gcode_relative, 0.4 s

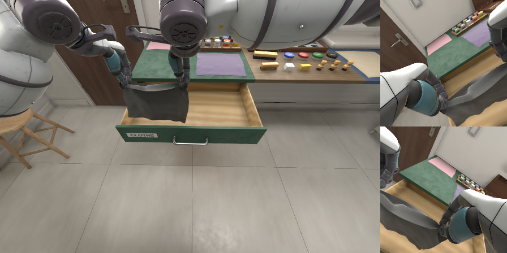R 670 38 934, -1 0 -100, 100 -1 -1, 0, tips 23 60 151, 29 77 153, 5 68 154. L 670 238 935, -1 0 -100, -100 0 1, 0, tips 23 -62 150, 31 -79 153, 6 -75 153. Base. Camera 253 1 1223, 62 1 -79, 2 -100 0

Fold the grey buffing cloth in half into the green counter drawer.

T1 G91 G1 X2.9 Y-0.2 Z-15.5
T2 G91 G1 X2.1 Y-0.1 Z-24.1
